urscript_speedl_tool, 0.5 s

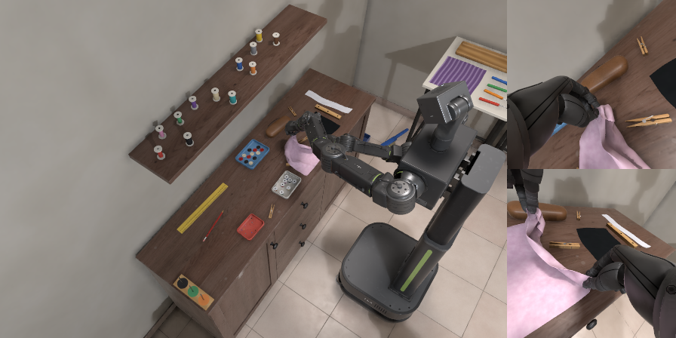R 230 1653 1211, -41 91 0, 1 0 100, 0, tips 12 35 105, 19 41 105, 4 39 106, -9 36 47, -18 35 43. L 85 1599 1262, 0 100 0, 82 0 -58, 0, tips 14 -38 102, 20 -47 104, 5 -45 104, -9 -36 47, -18 -35 43. Base. Camera 1903, -6 83 55, 100 7 0

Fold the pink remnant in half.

speedl(in_tool([-0.003, -0.001, 0.001, -0.03, -0.13, 0.07]), a=5) # right
rq_move(255) # right
set_thumb([0.000, 0.000, 0.000]) # right
set_index([0.000, 0.000, 0.000]) # right
set_middle([0.000, 0.000, 0.000]) # right
set_ring([0.000, 0.000, 0.000]) # right
set_little([0.000, 0.000, 0.000]) # right
speedl(in_tool([0.062, 0.013, 0.040, 0.00, 0.01, 0.27]), a=5) # left
rq_move(255) # left
set_thumb([0.000, 0.000, 0.000]) # left
set_index([0.000, 0.000, 0.000]) # left
set_middle([0.000, 0.000, 0.000]) # left
set_ring([0.000, 0.000, 0.000]) # left
set_little([0.000, 0.000, 0.000]) # left
set_base([0.000, 0.000, 0.000])
